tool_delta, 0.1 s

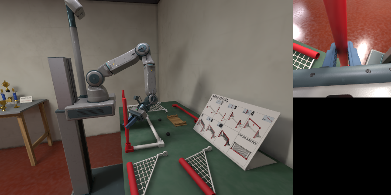R -129 327 679, -66 47 -58, -66 0 75, 20. Base. Camera 492, -1 24 97, 100 4 0

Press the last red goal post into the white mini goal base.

R493500503500500500480
